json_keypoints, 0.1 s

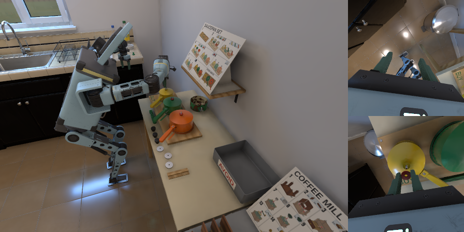R 561 23 904, -1 -1 -100, -3 -100 1, 25. L 300 424 935, -1 1 -100, 66 -75 -1, 70. Base. Camera 231 -1246 1602, 24 75 -62, 95 -31 -1
{"right": {"points": [561.7, 24.0, 1024.1, 561.6, 45.5, 903.9, 560.2, 0.8, 904.2]}, "left": {"points": [300.9, 423.7, 1054.9, 329.5, 390.5, 934.4, 269.8, 458.2, 935.4]}, "base": [0.0, 0.0, 0.000]}

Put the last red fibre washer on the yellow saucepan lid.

{"right": {"points": [562.2, 23.6, 1022.1, 562.1, 32.8, 902.0, 561.5, 12.8, 902.1]}, "left": {"points": [300.8, 423.8, 1055.0, 329.5, 390.5, 934.5, 269.7, 458.1, 935.4]}}
